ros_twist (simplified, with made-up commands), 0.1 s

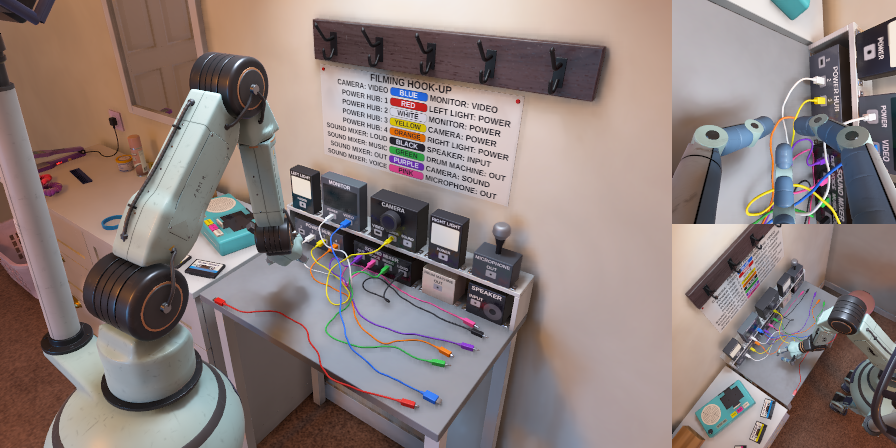R 476 160 121, 58 46 -67, 80 -47 37, 24, tips 0 -20 146, 17 10 146, -17 10 147. Base. Camera -289 -666 863, 65 56 -51, 64 -77 -4

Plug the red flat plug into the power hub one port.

twist: {linear: {x: -0.116, y: 0.046, z: -0.054}, angular: {x: 0.01, y: 0.03, z: 0.72}}
gripper: {position: 0.024}
thumb: {thumb_x: 0.000, thumb_y: 0.000, thumb_z: 0.000}
index: {index_x: 0.000, index_y: 0.000, index_z: 0.000}
middle: {middle_x: 0.000, middle_y: 0.000, middle_z: 0.000}
cmd_vel: {linear: {x: 0.000, y: 0.000}, angular: {z: 0.00}}
